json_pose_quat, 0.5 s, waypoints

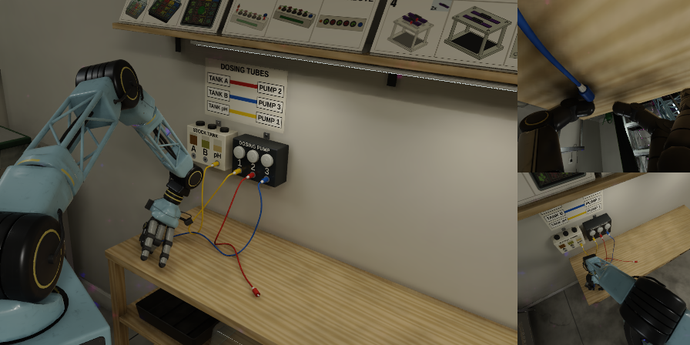R 503 517 833, -55 2 -84, -25 -96 14, 27, tips 0 -26 158, 30 124 157, 0 24 160, -30 124 157. Base. Camera -17 -726 1632, 57 73 -37, 80 -60 5
{"arm": {"position": [0.503, 0.517, 0.833], "rotation": [0.031, 0.948, -0.139, -0.285], "gripper": 0.027, "thumb": [0.000, -0.026, 0.158], "index": [0.030, 0.124, 0.157], "middle": [0.000, 0.024, 0.160], "ring": [-0.030, 0.124, 0.157]}, "base": [0.000, 0.000, 0.000]}

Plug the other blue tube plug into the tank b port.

{"arm": {"position": [0.509, 0.515, 0.835], "rotation": [0.016, 0.934, -0.137, -0.331], "gripper": 0.028, "thumb": [0.000, -0.025, 0.158], "middle": [0.000, 0.025, 0.161], "ring": [-0.030, 0.124, 0.158]}}
